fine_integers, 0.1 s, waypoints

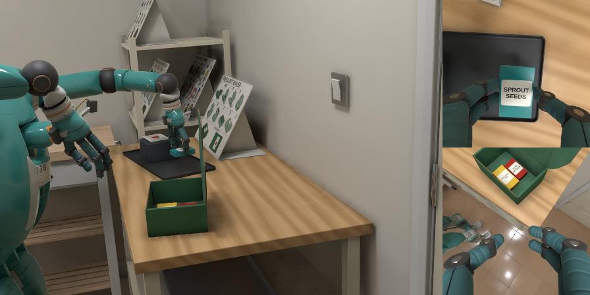R 374 -385 219, 29 32 -90, 76 -65 2, 36, tips 0 -27 146, 12 26 147, -12 26 147. L 543 252 82, 14 7 -99, 43 -90 -1, 43, tips 0 30 145, 12 -30 146, -12 -29 146. Base. Camera 625 -1536 539, 3 97 -25, 100 -5 -6
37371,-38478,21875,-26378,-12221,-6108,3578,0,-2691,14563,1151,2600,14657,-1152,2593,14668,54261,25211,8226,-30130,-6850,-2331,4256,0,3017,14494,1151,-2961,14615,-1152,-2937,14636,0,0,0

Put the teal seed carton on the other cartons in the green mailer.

37375,-38472,21840,-26377,-12221,-6098,3489,0,-2665,14589,1151,2608,14652,-1152,2602,14662,54052,24144,12588,-30122,-6854,-2301,2815,0,1335,14004,1152,-1690,14317,-1151,-1379,14241,4,78,-8
